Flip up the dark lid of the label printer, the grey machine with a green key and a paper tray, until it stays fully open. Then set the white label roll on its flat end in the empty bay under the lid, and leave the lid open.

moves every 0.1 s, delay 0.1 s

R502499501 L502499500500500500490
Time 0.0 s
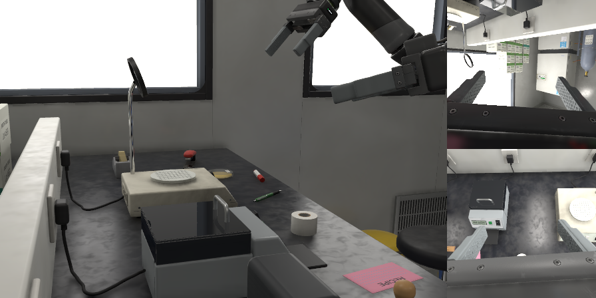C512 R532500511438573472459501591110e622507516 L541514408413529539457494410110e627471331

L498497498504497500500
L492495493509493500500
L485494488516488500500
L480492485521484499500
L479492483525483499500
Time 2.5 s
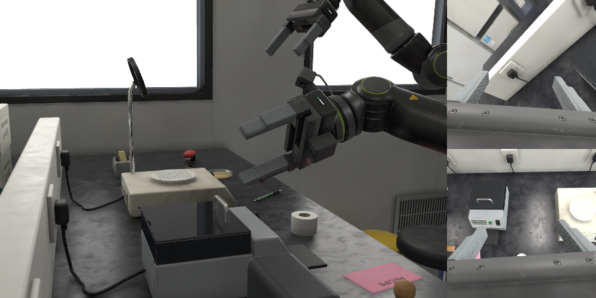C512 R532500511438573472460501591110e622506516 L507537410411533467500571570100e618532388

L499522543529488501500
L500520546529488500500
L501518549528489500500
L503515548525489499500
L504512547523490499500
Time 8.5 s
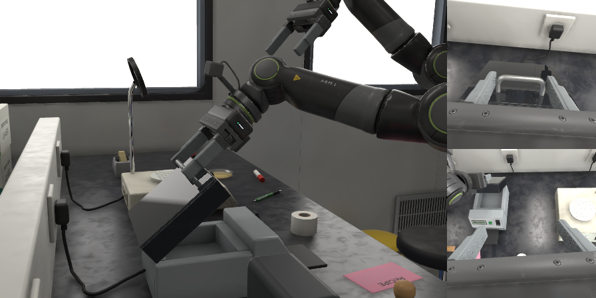C512 R532500511438573472459501591110e622506516 L483549442430567477469501595076e585523420

hold
L501500500
hold
hold
L507494502
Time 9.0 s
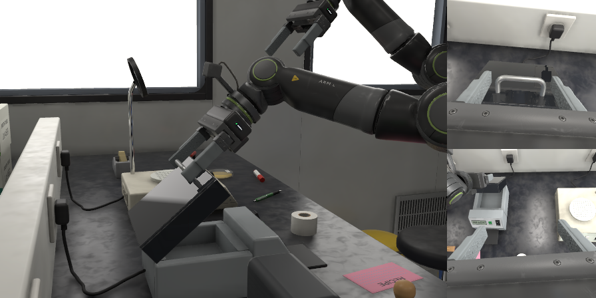C512 R532500511438573472459501591110e622507516 L482549442430567477469501595091e585522420

L516488505
L525486508500500501500
L534488511
L537500512499499502500
L534516511499499504500
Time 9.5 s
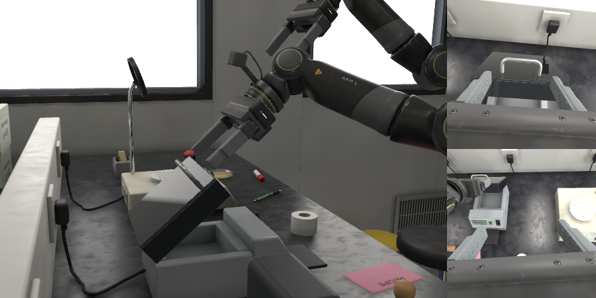C512 R532500511438573472459501591110e622507516 L494544446429566477469500595091e592527421

L523530508498500505500
L508537502497500506500
L491530496498500506500
L475512492499500505500
L467493489499500504500
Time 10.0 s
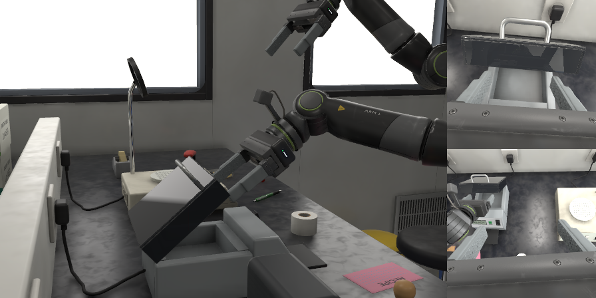C512 R532500511438573472459501591110e622506516 L498559447423559474469501595091e605533425

L466481489499500503500
L468476489499500503500
L467476489499500504500
L466480489499500504500
L465486488499500503500
